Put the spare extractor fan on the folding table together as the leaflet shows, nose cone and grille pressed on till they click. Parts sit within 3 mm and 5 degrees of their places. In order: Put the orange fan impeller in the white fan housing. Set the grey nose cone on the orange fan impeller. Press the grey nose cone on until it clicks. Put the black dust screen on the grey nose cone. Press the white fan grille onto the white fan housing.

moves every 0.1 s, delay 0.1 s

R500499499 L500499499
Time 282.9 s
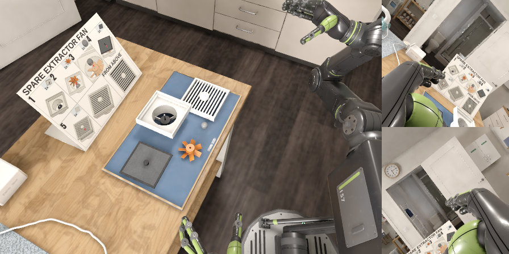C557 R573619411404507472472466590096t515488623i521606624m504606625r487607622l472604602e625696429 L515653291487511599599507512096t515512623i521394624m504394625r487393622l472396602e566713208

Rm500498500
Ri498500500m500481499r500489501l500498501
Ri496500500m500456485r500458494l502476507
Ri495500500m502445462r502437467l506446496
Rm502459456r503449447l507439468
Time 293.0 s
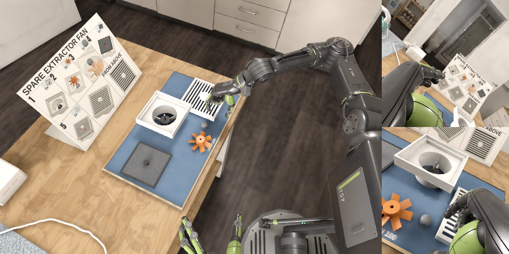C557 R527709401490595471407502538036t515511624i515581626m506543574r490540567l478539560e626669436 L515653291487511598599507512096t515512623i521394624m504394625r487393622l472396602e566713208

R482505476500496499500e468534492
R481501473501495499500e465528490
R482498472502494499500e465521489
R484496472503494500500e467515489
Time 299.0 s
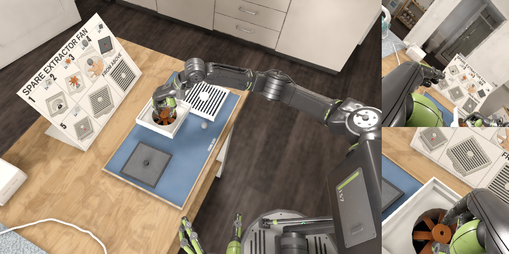C557 R478712401496597475403502524016t515524625i515565626m507545564r490542558l478541552e576687415 L515653291487511599599507512096t515512623i521394624m504394625r487393622l472396602e566713208

R501505499
R501502499
hold
hold
Rt501508498i501492498
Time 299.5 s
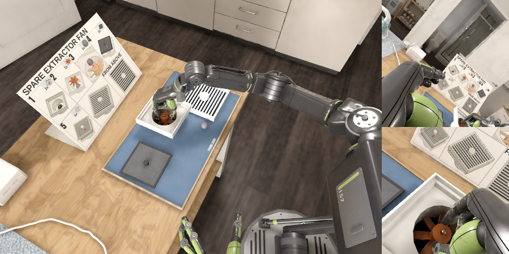C557 R478714401496597475403502524016t515524624i515565626m507545564r490542558l478541552e577689415 L515653291487511599599507512096t515512623i521394624m504394625r487393622l472396602e566713208

Rt501507498i501493498
R501499499t500502500i500498500
R501498499t500499500i500501500
R501497499t500497500i500503500
R501496499t500495500i500505500
R501490499t500490500i500513500m500501503r500500502l501499502
R503484500t500494500i500510500m500500506l501498503
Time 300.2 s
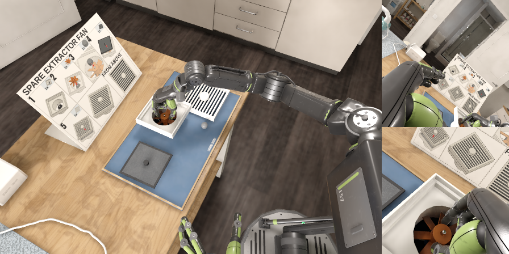C557 R478714401496597475403502524021t515521624i515568626m507545564r490542558l478541552e576689415 L515653291487511599599507512096t515512623i521394624m504394625r487393622l472396602e566713208

R509480499t500498500m500500506r500499506l500499505
R518477498501500500500m499499505
R533477496502500500500m499499504r500499505l500500503
R545479495m500499503r500500502
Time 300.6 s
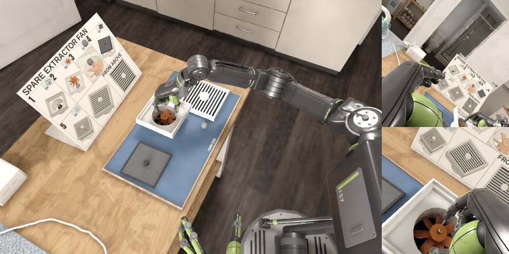C557 R482706401496597476403502524031t515515624i515578626m506544571r490541563l478539557e578686417 L515653291487511599599507512096t515512623i521394624m504394625r487393622l472396602e566713208

R552482495501499500500r500500502l501500502
R553488494501499499500m500500501
R551501494501500499500
R545515494501500499500
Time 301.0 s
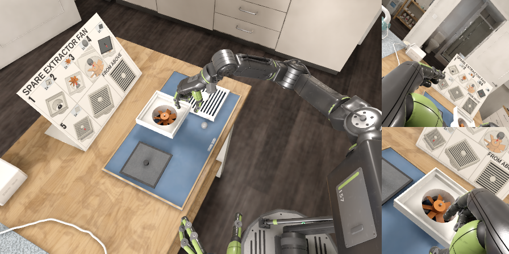C557 R503699399496598479403501524030t515516624i515578626m506543574r490541566l479539559e594685427 L515653291487511599599507512096t515512623i521394624m504394625r487393622l472396602e566713208

R529525496501499499500
R514530497501499499500e520497505
R504526498501500499500
R501519499
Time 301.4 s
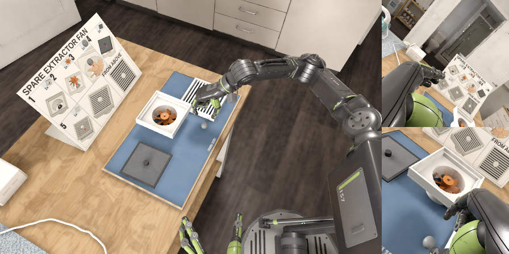C557 R516707398496598481403501523030t515516624i515578626m506544574r490541566l479539560e609683432 L515653291487511599599507512096t515512623i521394624m504394625r487393622l472396602e566713208

R501510499
hold
hold
hold
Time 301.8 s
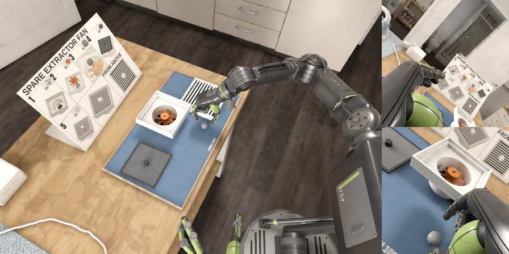C557 R516714398497598481403501524030t515516624i515578626m506544574r490541566l479539560e610684432 L515653291487511599599507512096t515512623i521394624m504394625r487393622l472396602e566713208

R501506499501500500500t500505500i500494500
R501513499502500500500
R501516498t500505500i500494500
R501514498t500504500i500494500
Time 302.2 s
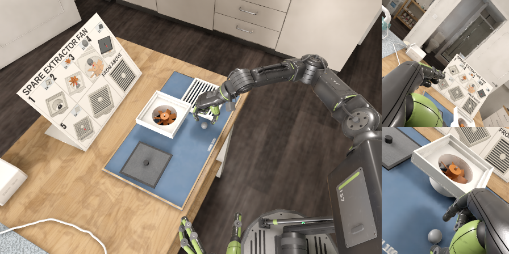C557 R517717398497598483403501524025t515519624i515574626m506544574r490541566l479539560e610684432 L515653291487511599599507512096t515512623i521394624m504394625r487393622l472396602e566713208

R501511499t500504500i500494500
R501506499t500504500i500494500
R501503499t500504500i500494500
Rt500504500i500494500
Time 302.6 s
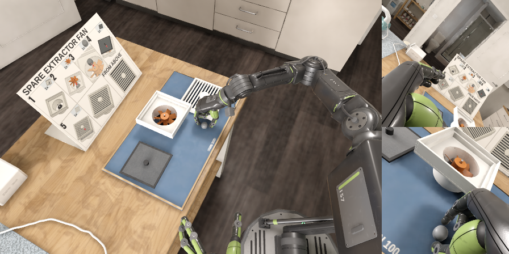C557 R517723398497598483403501524017t515524624i515567626m506544574r490541566l479539560e611686432 L515653291487511599599507512096t515512623i521394624m504394625r487393622l472396602e566713208

Rt499505500i500493500
Rt499505500i500493500
Rt500502499i500495498
Rt501507498i501491497m500500499r500500498l500500499
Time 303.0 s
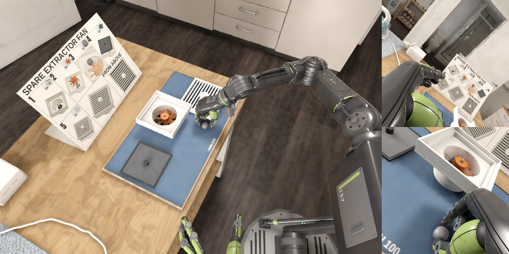C557 R517723398497598483403501524011t515527625i515563627m506544574r490541566l479539560e611686432 L515653291487511599599507512096t515512623i521394624m504394625r487393622l472396602e566713208

Rt502513496i502487495m500500497r500500497l500500497
Rt502515496l501500497
R501497499t501515496i502487496m500500497r500500497
R501492499m500500497r500500497l501501498
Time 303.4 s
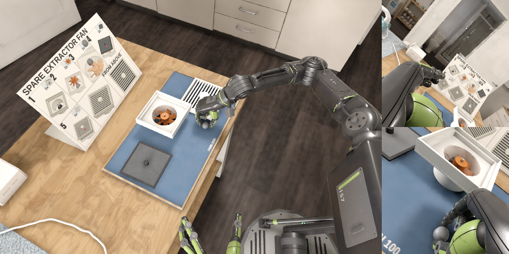C557 R517723398497598483403501524010t515527624i515560625m506544572r490541564l479539557e611686432 L515653291487511599599507512096t515512623i521394624m504394625r487393622l472396602e566713208

R501484499500501500500m500500497l500500498
R501476499500504500500m500500497r500500497l500500498
R499469499500507501500m500500497l500500498
R494462500500508500500m500500497r500500497l500501498
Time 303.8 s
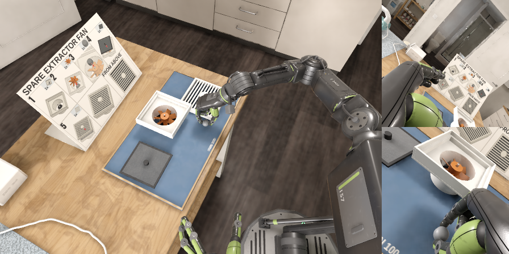C557 R517717398497598483404501526010t515528624i515560626m506544568r490541561l479539555e610685432 L515653291487511599599507512096t515512623i521394624m504394625r487393622l472396602e566713208

R488458500500508500500
R476465501500507500500t502514497m500500497r500501498l500501498
R464475503501507500500
R456487503501508499500
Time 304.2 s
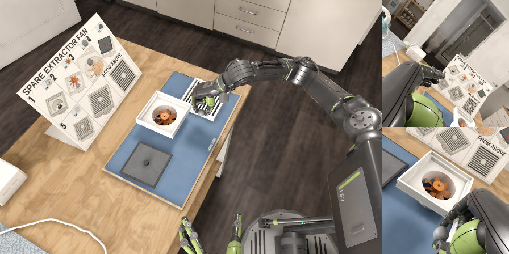C557 R511701398494598483407501538010t515528624i515560626m506544565r490541558l479541553e599685429 L515653291487511598599507512096t515512623i521394624m504394625r487393622l472396602e566713208

R454495503501508500500m500501498r499501499l500501499
R456500504501508501500
R460501504501508501500
R468503503501508501500
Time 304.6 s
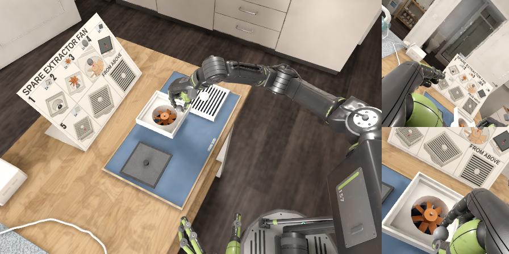C557 R490699400493599484412502548010t516528625i515561626m506545563r490542557l478542551e580685419 L514653291487511599599507512096t515512623i521394624m504394625r487393622l472396602e566713208

R477504502501507501500
R487506502501506501500
R494507501500505501500
R498505500
